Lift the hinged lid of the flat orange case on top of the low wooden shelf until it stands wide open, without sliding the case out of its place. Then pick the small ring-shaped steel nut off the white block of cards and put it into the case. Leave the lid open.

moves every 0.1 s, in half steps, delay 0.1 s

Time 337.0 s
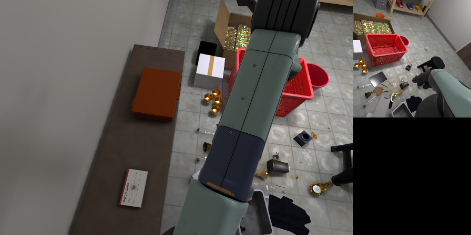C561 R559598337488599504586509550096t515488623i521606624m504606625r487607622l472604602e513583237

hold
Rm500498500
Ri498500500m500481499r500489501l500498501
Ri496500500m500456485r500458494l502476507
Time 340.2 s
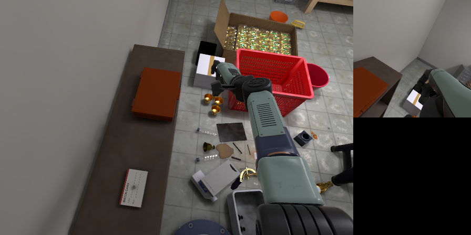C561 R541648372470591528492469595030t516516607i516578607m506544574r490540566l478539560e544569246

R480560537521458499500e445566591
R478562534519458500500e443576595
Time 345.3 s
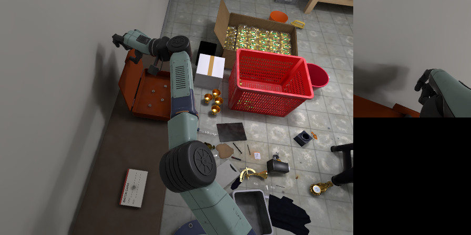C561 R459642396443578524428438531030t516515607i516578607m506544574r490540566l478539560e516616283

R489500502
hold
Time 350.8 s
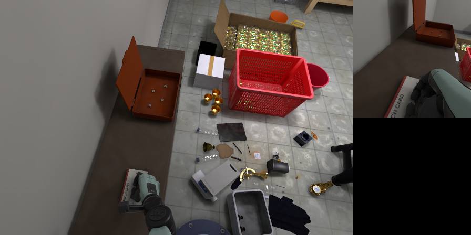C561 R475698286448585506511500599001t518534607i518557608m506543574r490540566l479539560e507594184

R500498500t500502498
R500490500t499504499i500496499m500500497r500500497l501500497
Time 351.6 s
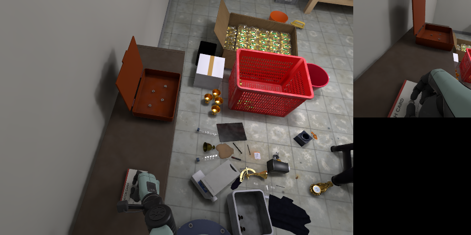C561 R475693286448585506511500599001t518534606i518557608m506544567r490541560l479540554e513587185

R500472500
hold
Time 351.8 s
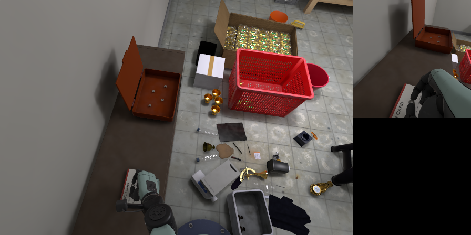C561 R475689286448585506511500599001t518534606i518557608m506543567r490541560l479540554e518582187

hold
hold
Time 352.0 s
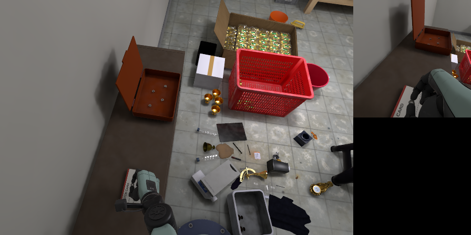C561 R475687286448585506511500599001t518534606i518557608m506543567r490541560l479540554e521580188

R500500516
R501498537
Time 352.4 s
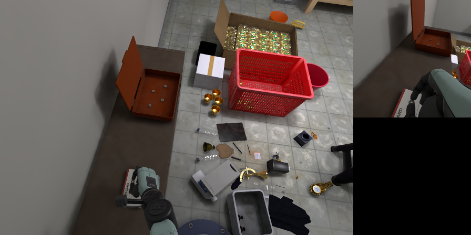C561 R475687290448585506511500599001t518534606i518557608m506543567r490541560l479540554e519580190

R504490607e479492601
R506490615499502503500e481496607
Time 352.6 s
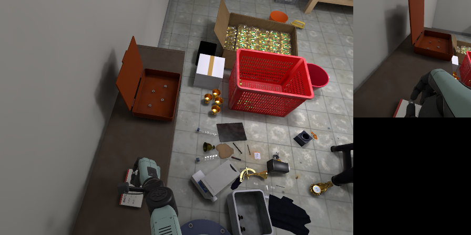C561 R475686299448585505511500599001t518534606i518557608m506543567r490541560l479540554e517580197

R505492621501502502500m500500501e480504606
R506496622e481510605
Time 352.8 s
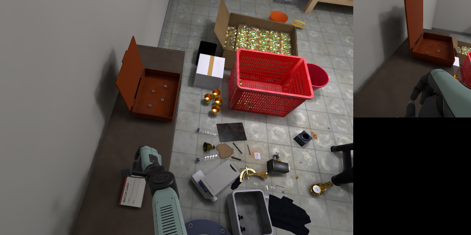C561 R475685309447585506511501599001t518534606i518557608m506543567r490541560l479540554e515579206

R505498621501500502500t501503499i501496498m500501499e479518601
R505498621502500503500m500501498r499501498l500500499e467532590
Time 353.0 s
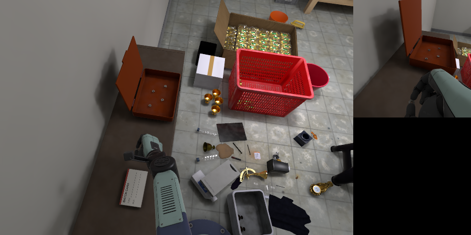C561 R476685320447585506511500599001t518534606i519557608m506543568r490541560l479540554e514580216

R505498621t501504498i501495497m500500497l500501498e453548577
R505500621501502502500t500505498m500500497r500501498e448560573
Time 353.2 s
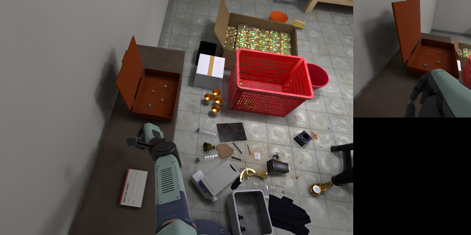C561 R476685331446584506511500599001t519534606i519556608m506544566r490541559l479541554e511582225

R505500621499502503500i501495497m500501498r500501498l500501498e461556579
R505500621e472554585
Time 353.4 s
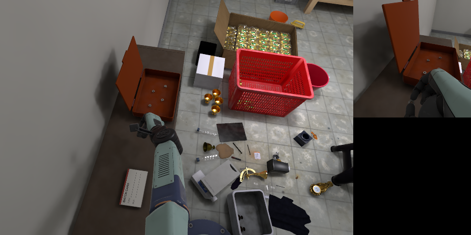C561 R476685342446584506512500599001t519534607i519556608m506544564r490542558l478541552e507587231

R506500622m500501499e468566582
R505500621502500503500e471570580
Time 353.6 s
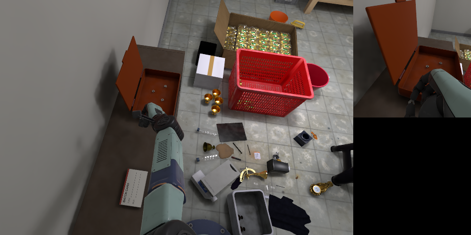C561 R477685353445583506512501599001t518534607i519556608m506545564r490542557l478542551e504592239

R505500621502502503500e483568585
R506502618e500560589
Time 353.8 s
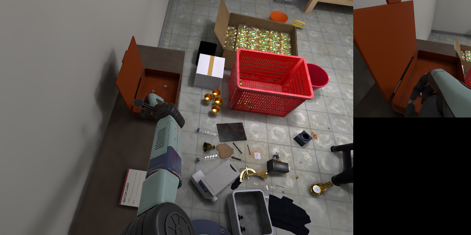C561 R477685364445583506512501599002t518534607i519556608m506545563r490542557l478542551e501598246

R504512607
R502526590
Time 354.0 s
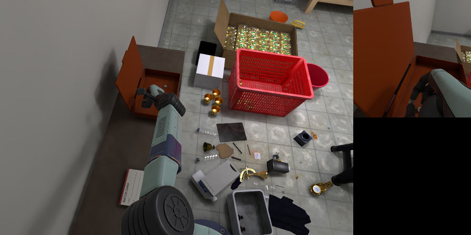C561 R477685375444583507512501599002t518534607i519556608m506545563r490542557l478542551e501604254

R500548558501500502500
R500562531
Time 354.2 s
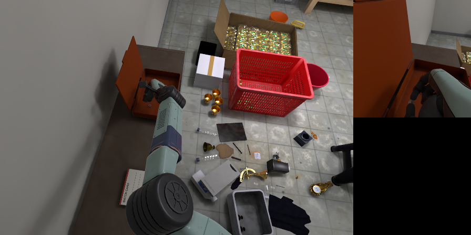C561 R477688382444583506512501599002t518534607i519556608m506545563r490542557l478542551e501609262

R501562509
R501550502t500504498i500497499
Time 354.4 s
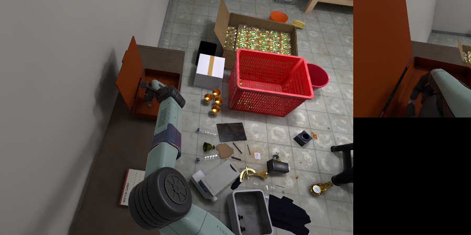C561 R478694385444582506512501599002t518534607i519556608m506545563r490542557l478542551e501614266

R499534498t500502498i500498499m500499501r500500501l501499501
R499524498t500502499m500499503r500500502l501499502
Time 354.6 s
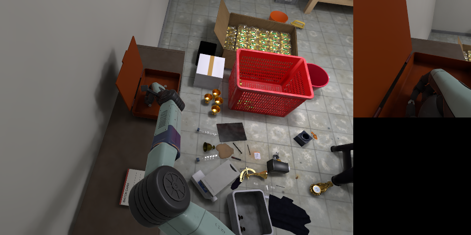C561 R478698385444582507512500599002t518534607i519556608m506545563r490542557l478542551e500616267

R500512500m500499503r500499502
Rm500499503r500499502l500499502
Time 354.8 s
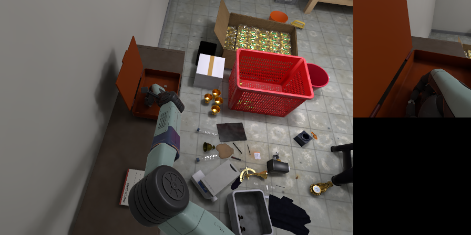C561 R477700384443582507512500599001t518534606i519556608m506544565r490542558l479541553e500617267

hold
hold
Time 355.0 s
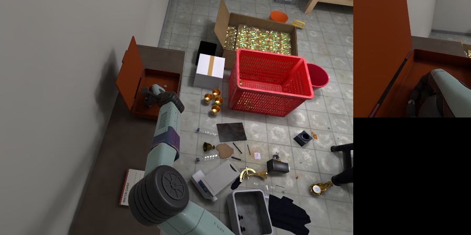C561 R478700385443582507512500599001t518534606i519556608m506544567r490541559l478540554e500618268

Rt500501499i500499499
Rt499500500i500499500m500500499r500500499l500500499
Rt500498500i500502500
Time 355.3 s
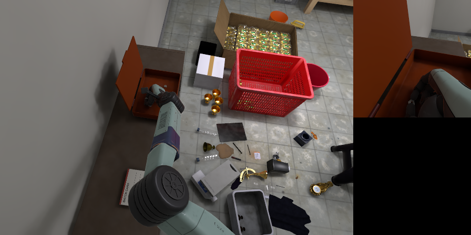C561 R478700385444582507513500599001t518534606i519556608m506543567r490541560l478540554e500618268

Rt500495500i499504500
Rt500495501i499505500
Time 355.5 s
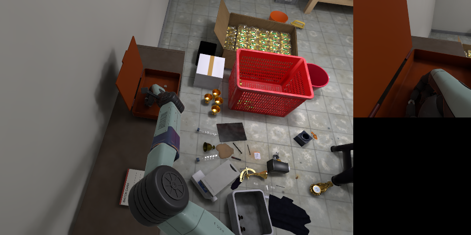C561 R478700385444582507513500599001t518533606i519557608m507543566r490541559l478540553e500618268

Rt500498500
hold
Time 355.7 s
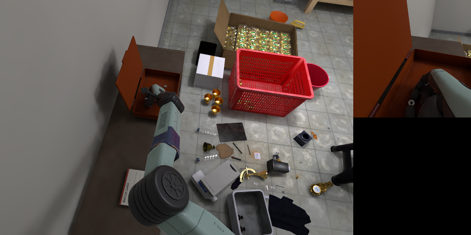C561 R478700385444582507512500599007t518530607i518560608m507543566r490541559l478540553e500618268

hold
R500494500t500501500
R500484500
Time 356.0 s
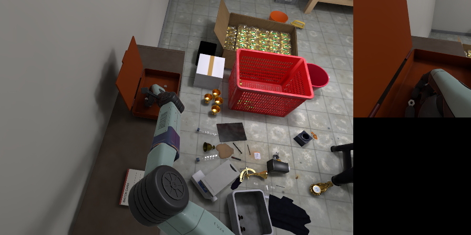C561 R478700385444582507512500599008t518530606i518562608m507543566r490541559l478540553e500618268

R503468498t499490501i498513499m500500504r500500502l500500502
R508450498t497487501i498517499m500500506r500498503l500500503e510468489
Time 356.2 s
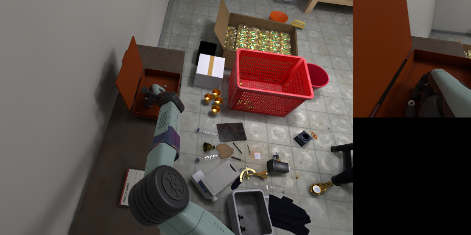C561 R478699385443582507513500599007t518530607i518562608m507543566r490541559l478540553e500617267

R517430497t498489501m500500506r500498504l501500503e517456485
R528414497t498494500i499506500m500500504l500500503
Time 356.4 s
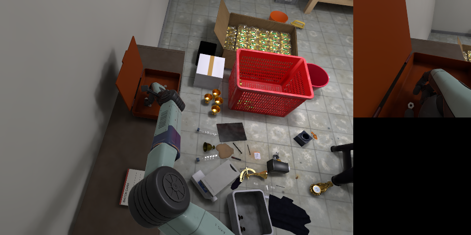C561 R478696384443582507512500599021t517522607i517573607m507543570r490540561l478540555e501615266

R545404494r500500502l500500502
R559404493t500499499r500500502l500500502
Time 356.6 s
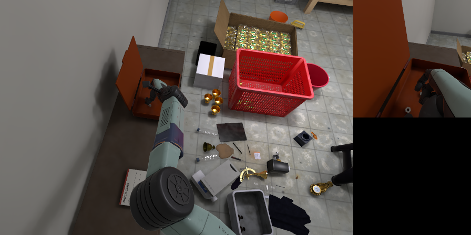C561 R480688384443582507513500599029t516517608i516578607m506543573r490539563l478540557e502610265

R568414492m500500501
R563426492r500501502
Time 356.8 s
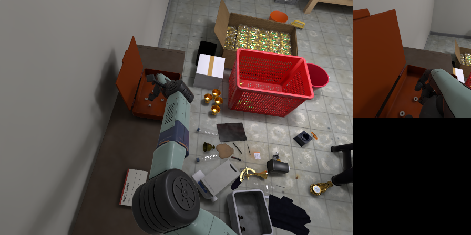C561 R485680383443582507513500599030t515516607i516579607m506543574r490539564l478540558e505605263

R551442492l501499501
R536458494
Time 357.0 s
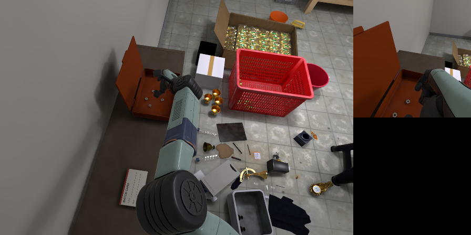C561 R491672383443582507513500599030t516516607i516579607m506543574r490539565l478540559e507601262

R521476497500500500500
R509488499
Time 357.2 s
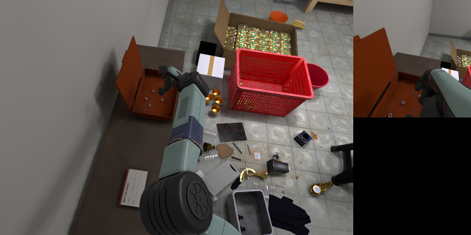C561 R495668382443582507513500599030t516516607i516579607m506543574r490540566l479539559e509599261

R503496501
hold
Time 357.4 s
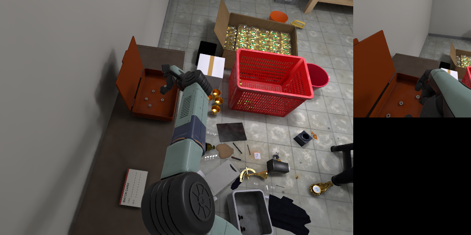C561 R496667382443582507513500599030t516516607i516579607m506543574r490540566l479539560e509598261

hold
hold
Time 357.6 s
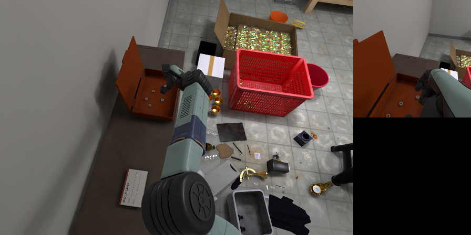C561 R496666382443582507513500599030t516516607i516579607m506543574r490540566l479539560e509598261

hold
hold
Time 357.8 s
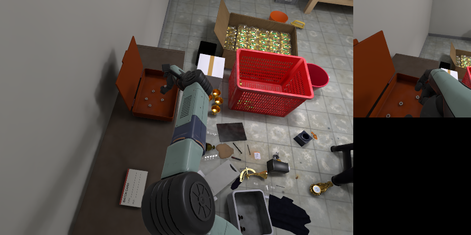C561 R496667382443582507513500599030t516516607i516579607m506543574r490540566l479539560e509598261

hold
hold
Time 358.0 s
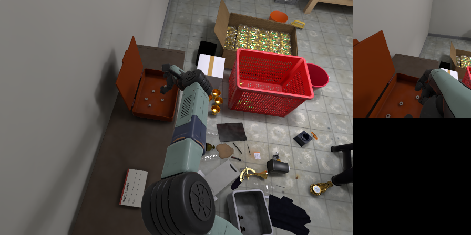C561 R496667382443582507513500599030t516516607i516579607m506543574r490540566l479539560e509598261

hold
hold
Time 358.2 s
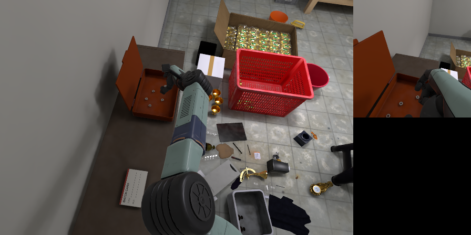C561 R496667382443582507513500599030t516516607i516579607m506543574r490540566l479539560e509598261

done
